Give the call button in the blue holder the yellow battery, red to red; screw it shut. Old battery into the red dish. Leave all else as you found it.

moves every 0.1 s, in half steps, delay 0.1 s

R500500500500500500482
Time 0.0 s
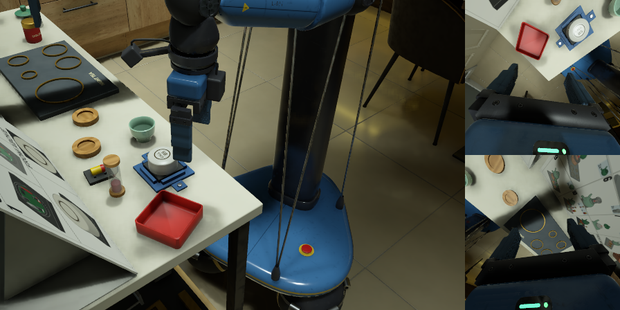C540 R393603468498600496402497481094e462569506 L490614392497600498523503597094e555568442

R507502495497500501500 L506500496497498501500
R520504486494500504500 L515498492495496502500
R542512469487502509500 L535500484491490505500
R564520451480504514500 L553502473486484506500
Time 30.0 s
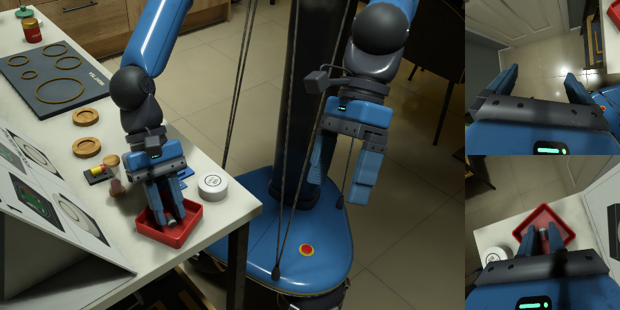C540 R481648381528582451413500450026e482565480 L543615364478582447466545583094e586576469

R494424508494480517500
R485426517489456537500
R477440524485434553500
R473458527484424559500
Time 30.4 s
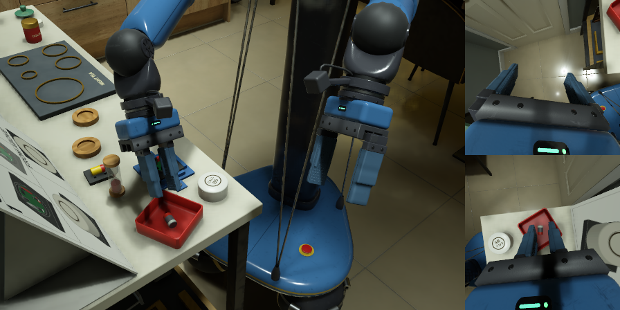C540 R479634384523584452430479431026e484569487 L543615364478582447466545583094e586576469

R472472526488420561500
R472482526490420562500
R473488527492420561500
R473490527497418561500
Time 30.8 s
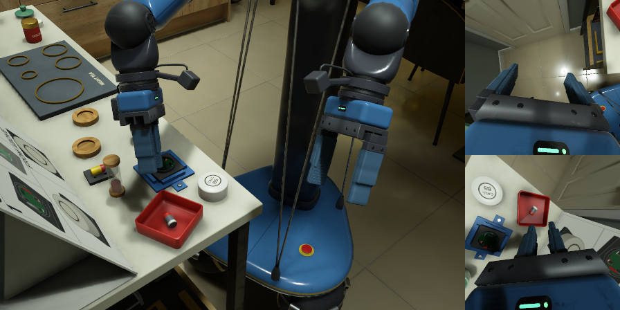C540 R472628390511588453498453412026e486572493 L543615364478582447466545583094e586576469

R472490526500418560500
R472492526502418559500
R472494526505418558500
R472496524508418557500
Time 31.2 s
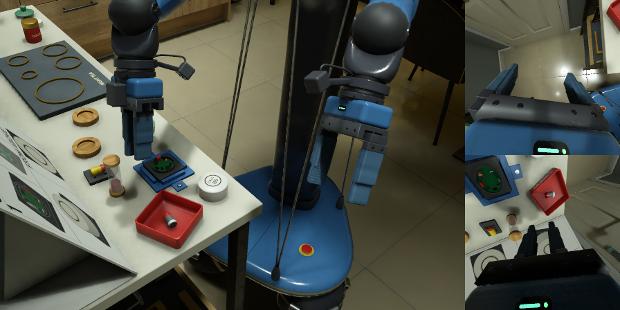C540 R466626396498590456569469434026e487573498 L543615364478582447466545583094e586576469

R471496523510418556500
R471496523513416555500
R471498523517416555500
R471500523519418556500
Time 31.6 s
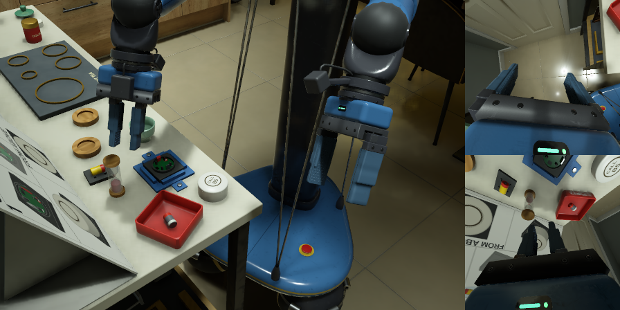C540 R458625401485590459599516499026e488574503 L543615364478582447466545583094e586576469

R469500523522418555500
R470500521525418553500
R470502521528420552500
R467504522532420553500
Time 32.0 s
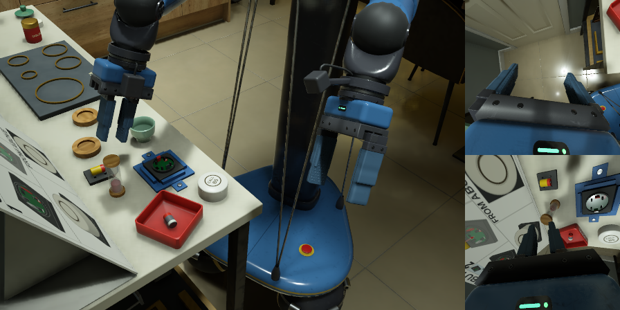C540 R452625406474589462572544554026e489575505 L543615364478582447466545583094e586576469

R468506520534420553508
R470510521536420549500
R470514521539422548500
R469524518542422550500
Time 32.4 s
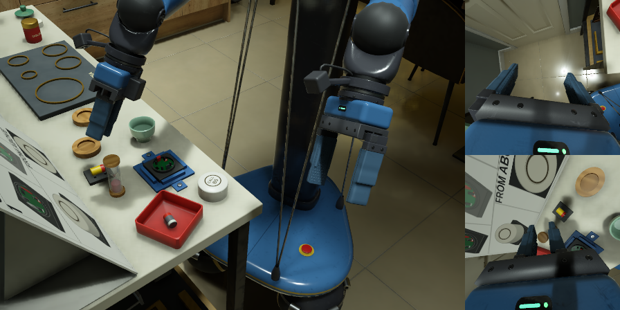C540 R444628411460585466498537593034e489575508 L543615364478582447466545583094e586576469

R471536515543426548500
R480554510537440538500
R487564503527458527500
R494554499514478513500
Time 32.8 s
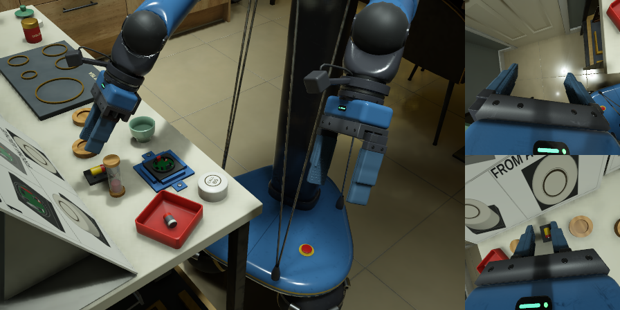C540 R440638413451581468452505588034e489575508 L543615364478582447466545583094e586576469

R499536497
R501518498500500500500
R502504501500500500500
hold
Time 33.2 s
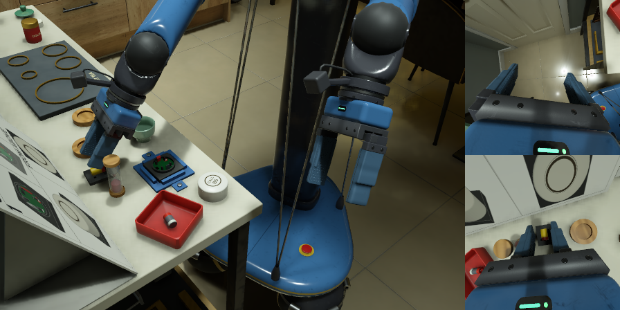C540 R439645412450581468447500585034e489575505 L543615364478582447466545583094e586576469

hold
R500500500
hold
hold
R500514500
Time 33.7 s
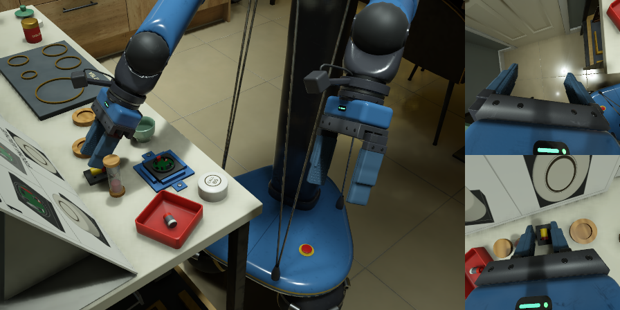C540 R439645413450581468447500585034e489575505 L543615364478582447466545583094e586576469

R500528500
R500528500
R500520500
R500510500
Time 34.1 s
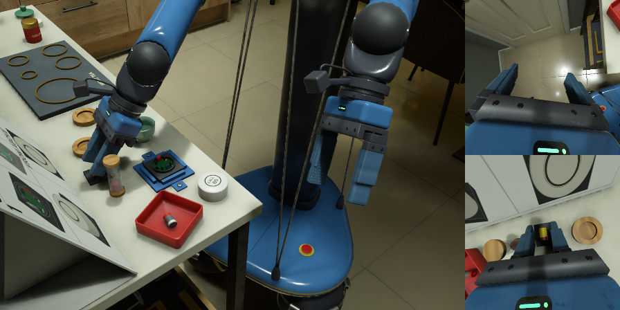C540 R439650412450581468447500585034e488574504 L543615364478582447466545583094e586576469

hold
R502500501
R502500501500500500466
hold
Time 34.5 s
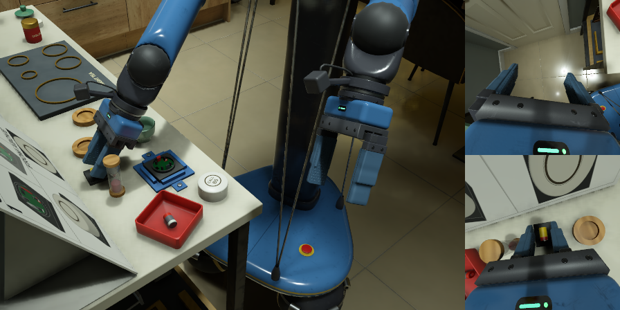C540 R439651412450581468447500585034e488574503 L543615364478582447466545583094e586576469

hold
hold
hold
hold
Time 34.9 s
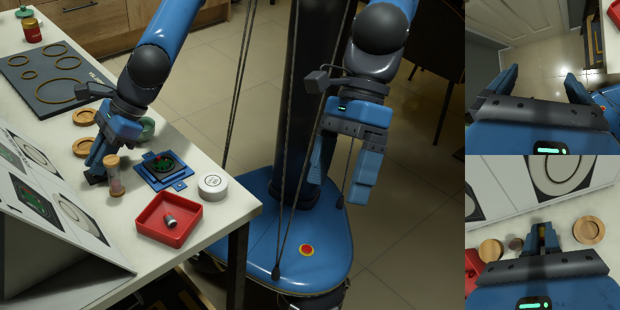C540 R439651412450581468447500585015e488574503 L543615364478582447466545583094e586576469

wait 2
R500484500498502499500
R502470501495508496500
R508466502483530480500
R517468502468552466500
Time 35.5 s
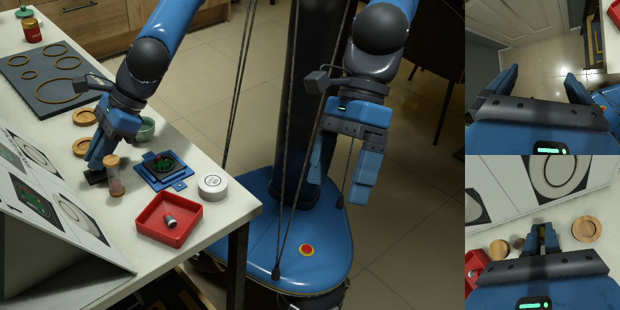C540 R440646413451582468452505588014e488575504 L543615364478582447466545583094e586576469

R523476503459568456500
R525486503458576450500
R526492502461578448500
R526496502466580447500
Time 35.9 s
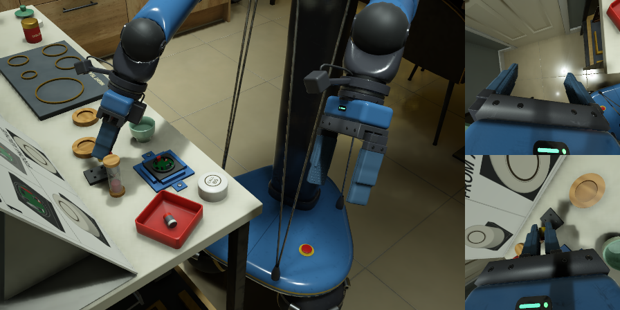C540 R445642413464587465511541591014e489575508 L543615364478582447466545583094e586576469

R526498502468582447500
R526500502471584446500
R525502503474584445500
R525502503478584445500
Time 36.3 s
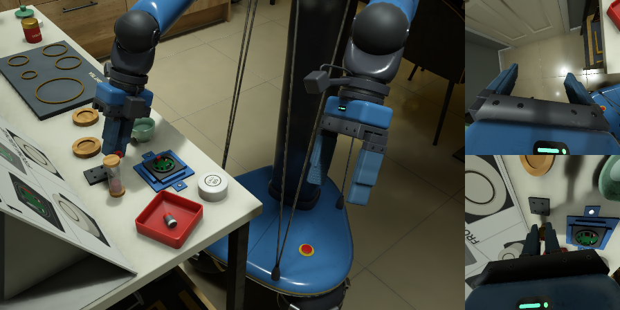C540 R451642413478590463577539551014e489576510 L543615364478582447466545583094e586576469

R525504503481584444500
R528504502485584444500
R527502504488586443500
R525502503491586442500
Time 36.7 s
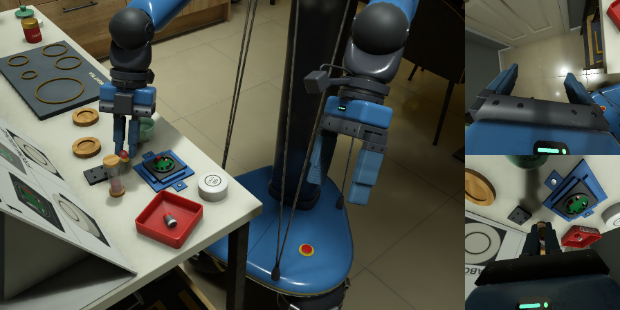C540 R457642414493592460599502487014e489576511 L543615364478582447466545583094e586576469

R526502502496584440500
R526502502500584440500
R525502503502584441500
R527502504505584440500
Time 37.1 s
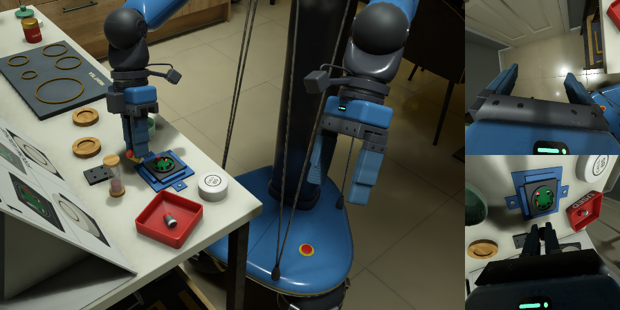C540 R462643415508591458561463430014e489576512 L543615364478582447466545583094e586576469

R527502504510582438500
R525500503514582440500
R524500501517582439500
R526502502519580438500
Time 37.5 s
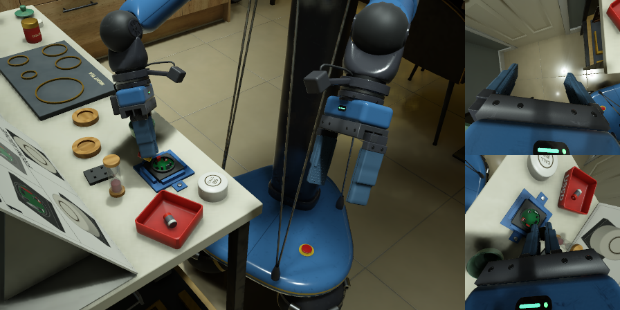C540 R469643416524587456477461411014e488576512 L543615364478582447466545583094e586576469

R525500503523574440500
R522500504523566444500
R517500502518550460500
R511498501512532475500
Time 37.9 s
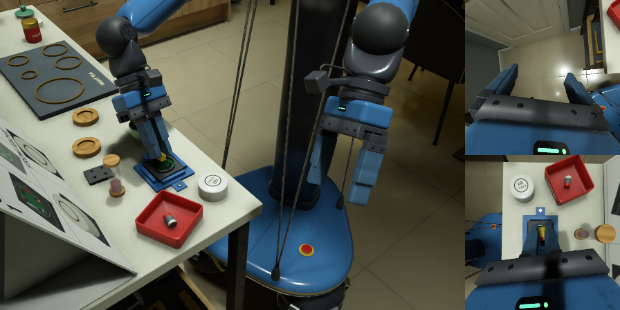C540 R473644416535582455430491429014e488576512 L543615364478582447466545583094e586576469

R505500503506514487500
hold
R500500500
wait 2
R500506500
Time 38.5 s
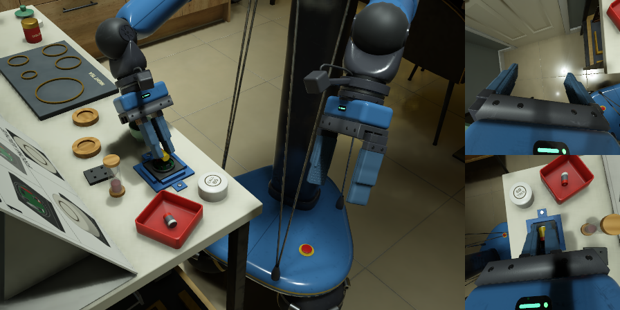C540 R474644416538581455423500436014e488576512 L543615364478582447466545583094e586576469

R500512500
R500514500
R498516499
R500514500
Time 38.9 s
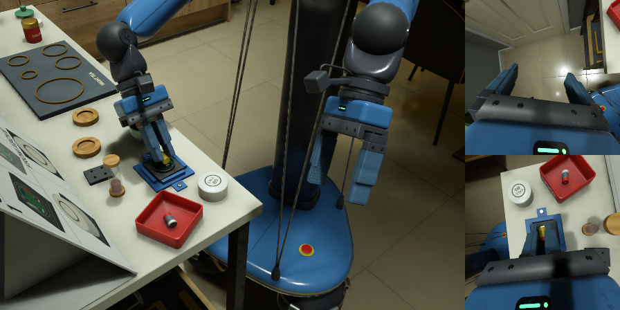C540 R474646416538581455423500436014e488576511 L543615364478582447466545583094e586576469

R500510500
R500506500
hold
hold
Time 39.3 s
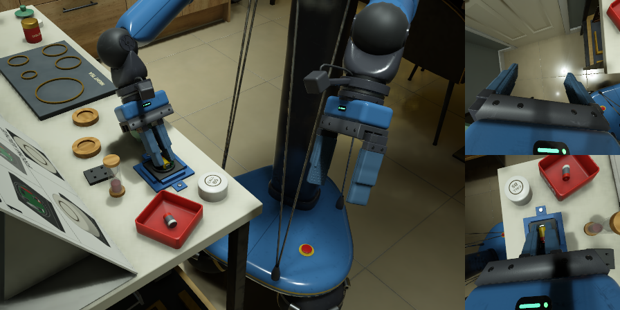C540 R474649416538581455423500436014e487575510 L543615364478582447466545583094e586576469

R500500500500500500510
hold
hold
hold
hold
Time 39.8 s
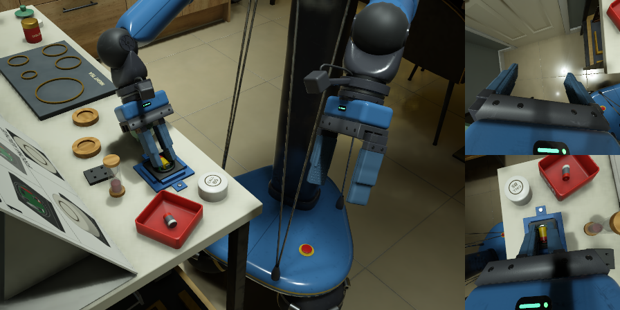C540 R474648416538581455423500436024e487575510 L543615364478582447466545583094e586576469

hold
R500494500
R500482500
R500474500
R501472503
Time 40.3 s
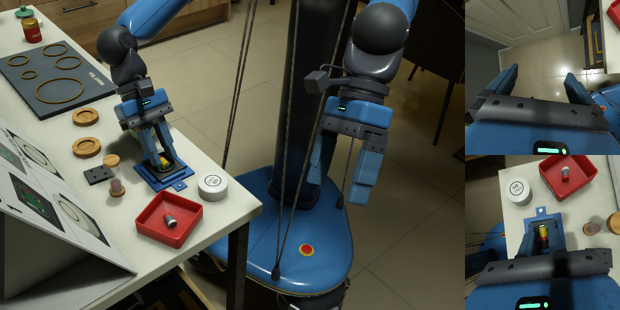C540 R474647416538581455423500436024e487576511 L543615364478582447466545583094e586576469

R501478503
R500490500
hold
hold
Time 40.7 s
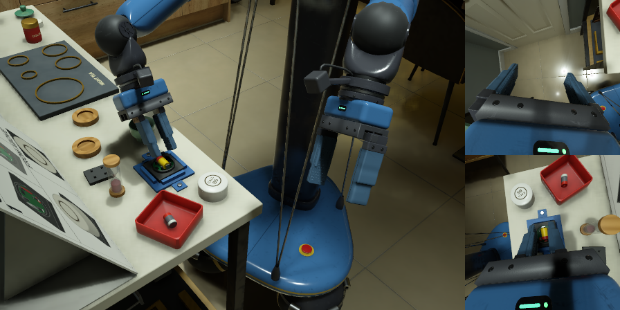C540 R474642416538581455423500436024e488576512 L543615364478582447466545583094e586576469

hold
R503490499497492505540
R506482496496480513540
R514482494490458529540
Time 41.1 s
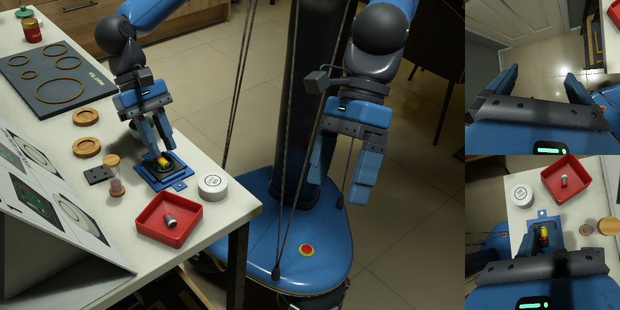C540 R474641416537581455425498434024e488576512 L543615364478582447466545583094e586576469

R520484490484436541540
R524490487483420548540
R525494486484414550534
R527498486485410548500
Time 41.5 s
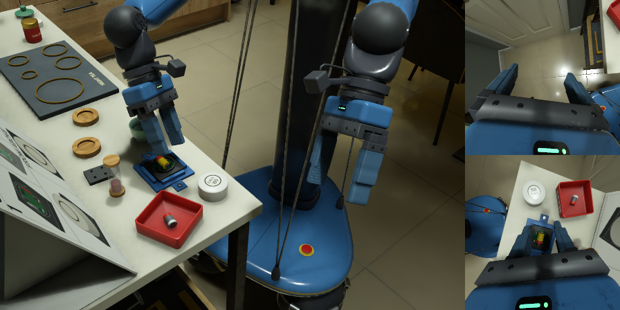C540 R478638414532587462466473410053e488576510 L543615364478582447466545583094e586576469

R527500486487408545500
R526500488490406542500
R526500488494406539500
R525500485496404536500
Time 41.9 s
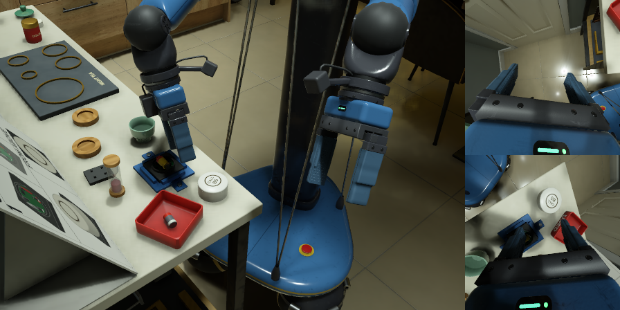C540 R484638411523593473543465417072e489575505 L543615364478582447466545583094e586576469

R525502485497402534500
R526502488498402530500
R526502488502402528500
R527504486506400525500
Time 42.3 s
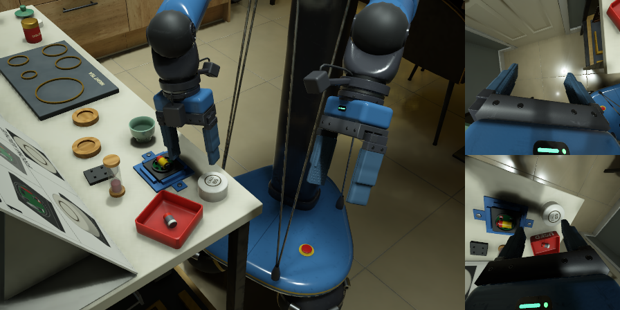C540 R491639408512598485597485482072e491572494 L543615364478582447466545583094e586576469

R527506486507400521500
R523512489509406518500
R520518490509416513500
R515522492507442508500
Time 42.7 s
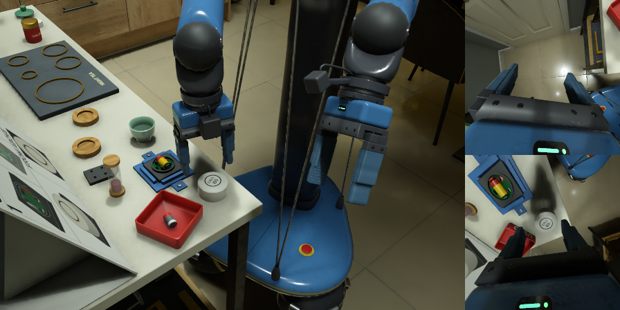C540 R496641405504600496589499545072e493569487 L543615364478582447466545583094e586576469

R508522497503468504500
R503512499
R500504500500498500500
hold
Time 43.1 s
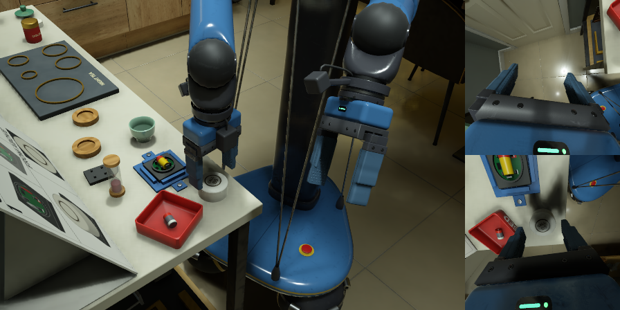C540 R498645404500600500572500570072e495567482 L543615364478582447466545583094e586576469

hold
hold
R502506501
R501516503
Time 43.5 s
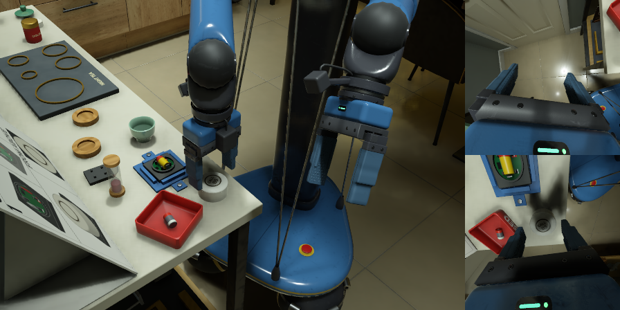C540 R498645404500600500572500570072e495567482 L543615364478582447466545583094e586576469

R499528502
R500536500
R500532500
R500520500
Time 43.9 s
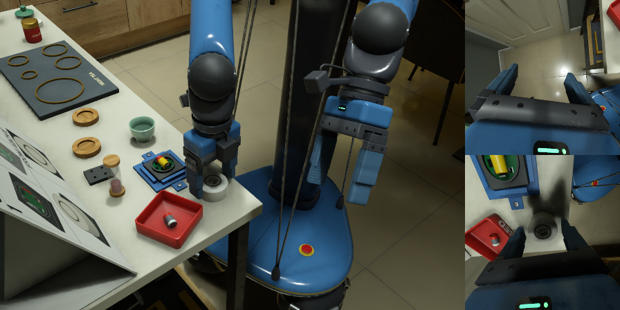C540 R498652404500600500572500570072e495566480 L543615364478582447466545583094e586576469

R500508500
hold
hold
R500500500499500502460
R500500500499500502460
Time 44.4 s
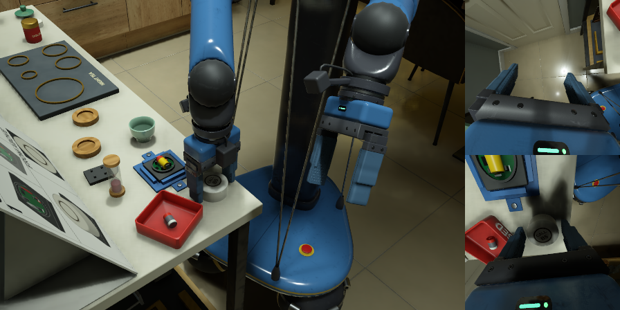C540 R498654404500600500572500570072e495566479 L543615364478582447466545583094e586576469

R500500500500500500460
R500500500500500500460
R500500500500500500490
R500500500500500500490
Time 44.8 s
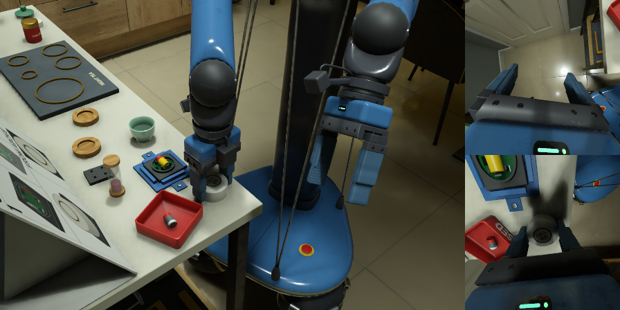C540 R498654404500600500572501570057e495566479 L543615364478582447466545583094e586576469

R499500502500500500490
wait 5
R500488500
R499474502500498500500
R490462506500486500500
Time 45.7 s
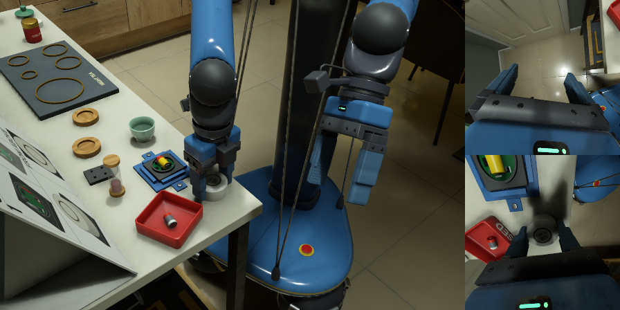C540 R498653404500600500572501570057e495566479 L543615364478582447466545583094e586576469

R476456513500468500500
R455466523500444500500
R439484534502424501500
R431496540502414501500
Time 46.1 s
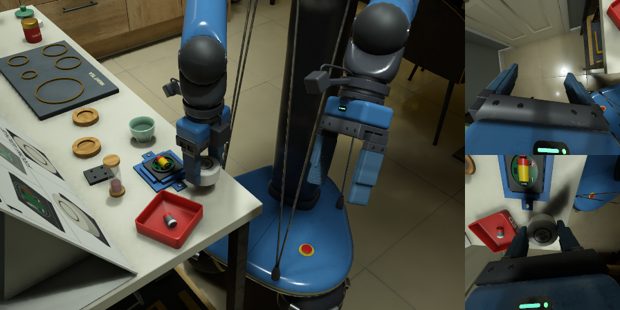C540 R492644407500600499552501585057e493569486 L543615364478582447466545583094e586576469

R431500537500414500500
R440500531500424500500
R454500526501438503500
R469500518501458503500
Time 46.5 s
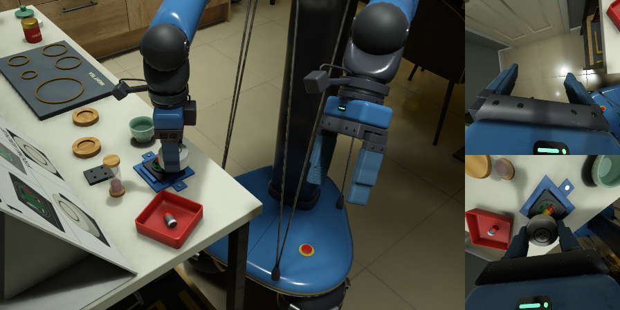C540 R478644415501600500491500600057e489572493 L543615364478582447466545583094e586576469

R481500511500476500500
R491498505500488500500
hold
hold
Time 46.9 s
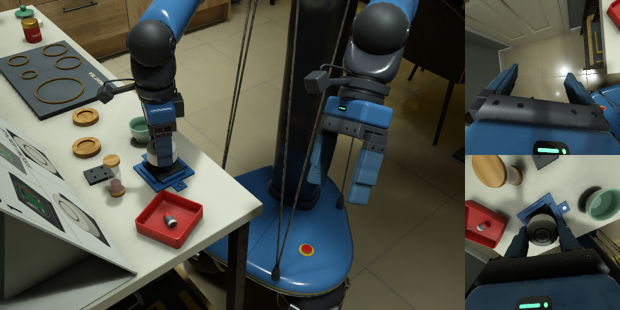C540 R473644418500600500469500595057e488572495 L543615364478582447466545583094e586576469

hold
hold
R500506500
R500514500
R500516500
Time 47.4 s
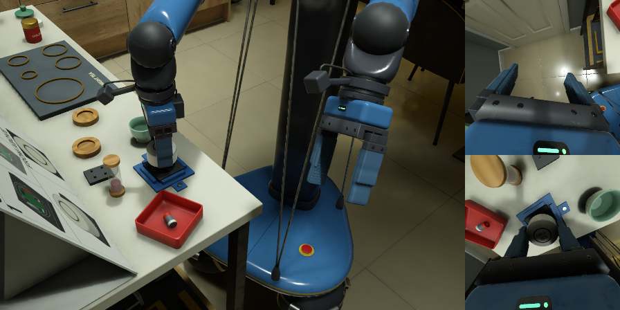C540 R473645418500600500469500595057e488572495 L543615364478582447466545583094e586576469

R500516500
R500514500
R500512500500508500500
R500506500500546500500
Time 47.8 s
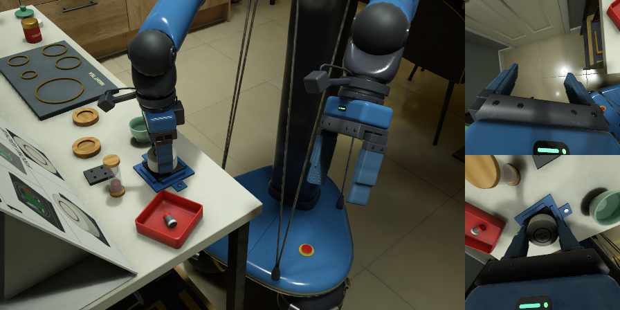C540 R473649418500600500470500595057e488572494 L543615364478582447466545583094e586576469

R499502502500586500500
R499502502500604500500
R500502500500608500500
R500502500500608500500
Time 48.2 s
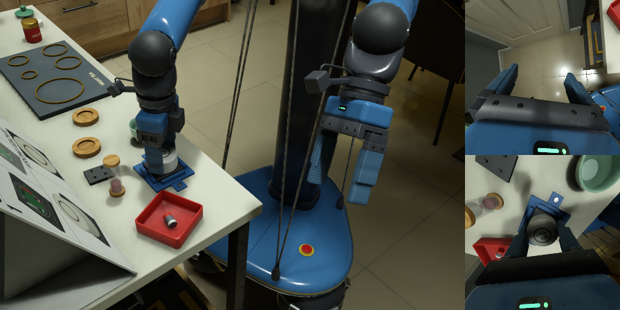C540 R473649418500600500534500594057e488572495 L543615364478582447466545583094e586576469

R500502500500606500500
R500502500500606500500
R500502500500608500500
R500502500501608498500
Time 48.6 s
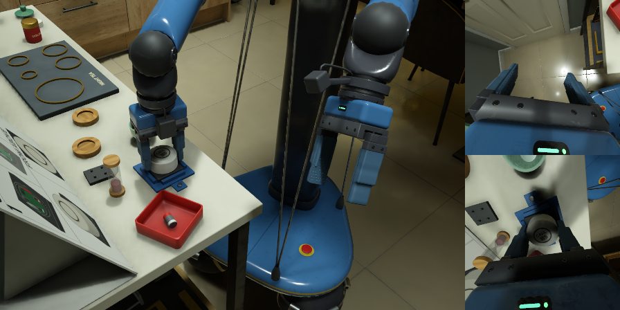C540 R473649418500600500592501538057e488572495 L543615364478582447466545583094e586576469

R500502500501606498500
R500502500500606500500
R500502500500608500500
R500502500498608499500
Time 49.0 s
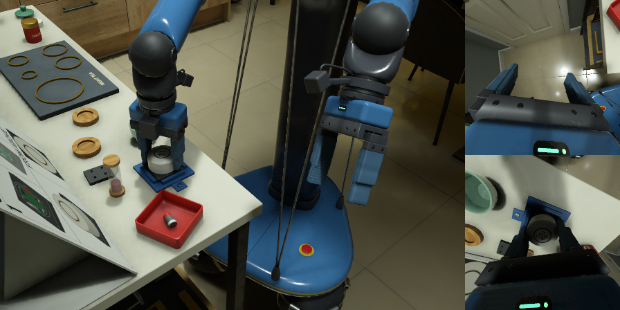C540 R473649418500600500591500458057e488572494 L543615364478582447466545583094e586576469

R500502500498606499500
R500502500500606500500
R500502500500608500500
R500502500498608499500
